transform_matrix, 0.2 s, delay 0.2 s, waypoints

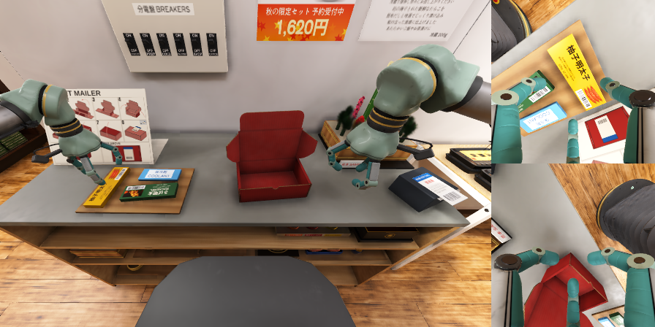R 423 -273 175, 4 0 -100, -44 90 -2, 46, tips 0 -31 133, 27 16 133, -27 16 133. L 518 479 96, 0 -1 -100, 1 100 -1, 93, tips 0 55 147, 47 -27 146, -47 -27 146. Base. Head 0 42. Camera 109 1 498, 74 0 -67, 0 -100 0
right matrix: -0.897 -0.439 0.045 0.423 -0.440 0.898 0.005 -0.273 -0.042 -0.015 -0.999 0.175; gripper: 0.046; thumb: 0.000 -0.031 0.133; index: 0.027 0.016 0.133; middle: -0.027 0.016 0.133
left matrix: -1.000 0.008 -0.005 0.518 0.008 1.000 -0.008 0.479 0.005 -0.008 -1.000 0.096; gripper: 0.093; thumb: 0.000 0.055 0.147; index: 0.047 -0.027 0.146; middle: -0.047 -0.027 0.146
base: 0.000 0.000 0.000
head: -0.001 0.731

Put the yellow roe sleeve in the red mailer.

right matrix: -0.897 -0.439 0.045 0.423 -0.439 0.898 0.006 -0.273 -0.043 -0.014 -0.999 0.175; gripper: 0.047; thumb: 0.000 -0.032 0.133; index: 0.028 0.016 0.132
left matrix: -1.000 0.015 0.002 0.519 0.015 1.000 -0.004 0.482 -0.002 -0.004 -1.000 0.068; thumb: 0.000 0.053 0.147; index: 0.047 -0.028 0.147
base: 0.001 -0.001 0.000
